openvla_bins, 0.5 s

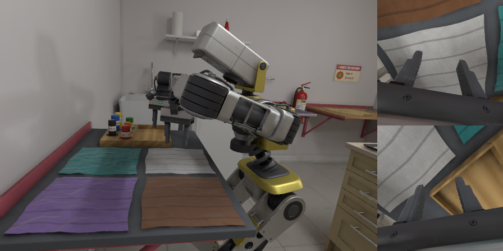R -126 3 985, -11 98 18, -93 -17 33, 49. L -45 59 788, -7 97 24, -94 -14 31, 57. Base. Camera 363, 6 -97 -25

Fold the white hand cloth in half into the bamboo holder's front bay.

167 143 121 143 67 108 107 138 139 126 133 67 113 106 128 128 128
